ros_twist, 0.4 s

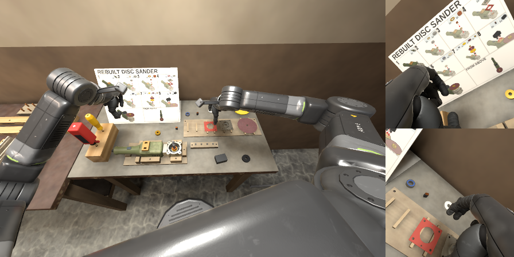R 460 -254 139, -1 0 -100, 98 -20 -1, 76, tips 15 2 125, 24 92 126, 6 92 125, -10 40 66, -21 39 60. L 518 140 236, 0 0 -100, -98 18 0, 17, tips 17 -24 106, 17 -69 107, 6 -44 74, -10 -40 66, -22 -40 59. Base. Head -17 53. Camera 65 -23 641, 56 -18 -81, -30 -95 0

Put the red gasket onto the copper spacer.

right_twist: {linear: {x: 0.033, y: -0.012, z: -0.152}, angular: {x: 0.00, y: 0.02, z: -0.10}}
right_gripper: {position: 0.075}
right_thumb: {thumb_x: 0.000, thumb_y: 0.000, thumb_z: 0.000}
right_index: {index_x: 0.000, index_y: 0.000, index_z: 0.000}
right_middle: {middle_x: 0.000, middle_y: 0.000, middle_z: 0.000}
right_ring: {ring_x: 0.000, ring_y: 0.000, ring_z: 0.000}
right_little: {little_x: 0.000, little_y: 0.000, little_z: 0.000}
left_twist: {linear: {x: 0.000, y: 0.000, z: 0.000}, angular: {x: 0.00, y: 0.00, z: 0.00}}
left_gripper: {position: 0.017}
left_thumb: {thumb_x: 0.000, thumb_y: 0.000, thumb_z: 0.000}
left_index: {index_x: 0.000, index_y: 0.000, index_z: 0.000}
left_middle: {middle_x: 0.000, middle_y: 0.000, middle_z: 0.000}
left_ring: {ring_x: 0.000, ring_y: 0.000, ring_z: 0.000}
left_little: {little_x: 0.000, little_y: 0.000, little_z: 0.000}
cmd_vel: {linear: {x: 0.000, y: 0.000}, angular: {z: 0.000}}
head: {pan: 0.00, tilt: 0.00}
